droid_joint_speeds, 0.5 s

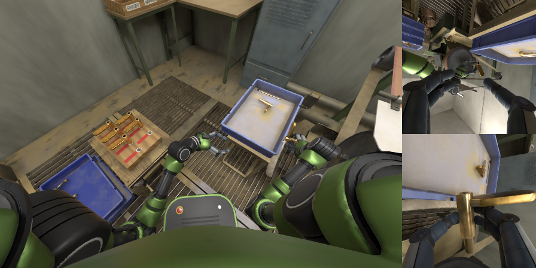R joints 52 0 123 9 -107 -30, 434 -546 630, 79 -28 -54, 52 -16 84, 21, tips 0 -24 145, 12 15 146, -12 14 146. L joints -30 -9 125 28 -47 -128, 397 -145 693, -6 -94 -35, 100 -5 -3, 51, tips 0 35 145, 12 -34 146, -12 -33 147. Torso joints 292. Base. Head -4 58. Camera 101 -6 1284, 53 -4 -85, -7 -100 0

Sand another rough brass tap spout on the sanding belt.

[0.29, -0.24, 0.11, 0.30, -0.03, 0.46, 0.95, 0.000, 0.001, -0.002, 0.000, 0.000, 0.000, 0.000, 0.002, 0.002, 0.00, 0.00, 0.00, 0.00, 0.00, 0.00, 0.59, 0.000, 0.000, 0.000, 0.000, 0.000, 0.000, 0.000, 0.000, 0.000, 0.000, 0.000, 0.000, 0.000, 0.00, 0.00]
